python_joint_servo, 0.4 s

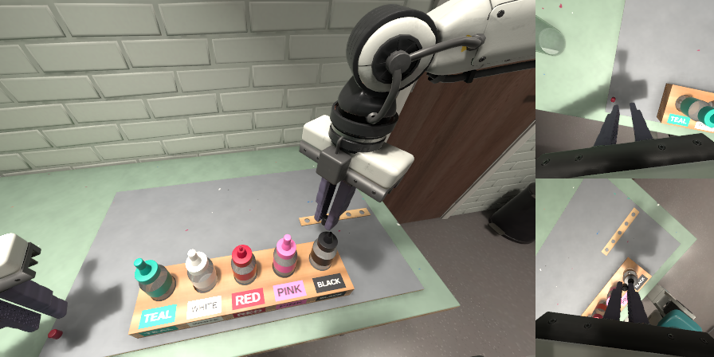R joints 134 41 -118 124 -61 76 -49, 346 -156 186, 1 1 -100, -86 -50 -1, 12. L joints 114 84 -111 135 -86 90 -109, 303 325 98, 0 -1 -100, 34 -94 1, 25. Torso joints 334. Base. Camera 150 -15 489, 71 -13 -69, -18 -98 0
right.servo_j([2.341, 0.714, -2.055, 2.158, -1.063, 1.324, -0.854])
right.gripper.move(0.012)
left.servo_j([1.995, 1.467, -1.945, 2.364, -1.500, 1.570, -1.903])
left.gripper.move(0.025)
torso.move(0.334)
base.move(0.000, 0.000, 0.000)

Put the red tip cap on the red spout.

right.servo_j([2.349, 0.752, -2.061, 2.215, -1.072, 1.327, -0.834])
right.gripper.move(0.000)
left.servo_j([1.891, 1.579, -2.007, 2.340, -1.653, 1.491, -2.027])
